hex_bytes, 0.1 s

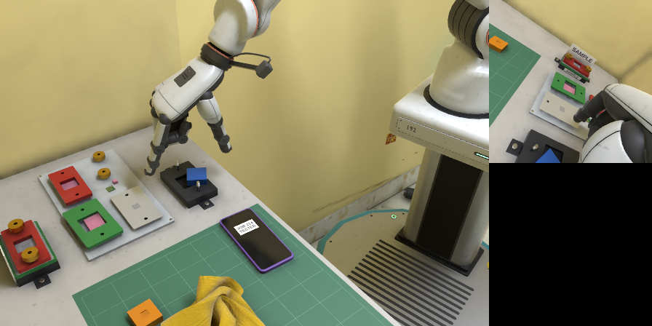R -115 574 779, 0 100 0, -89 0 -45, 99, tips 21 -16 175, 22 147 177, 9 62 106, -14 57 94, -30 55 84. Camera 1449, 0 60 80, 100 0 0

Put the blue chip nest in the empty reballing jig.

7FF7F28017E783381C6457FE84C8007F37B1801800800800800800800800800800
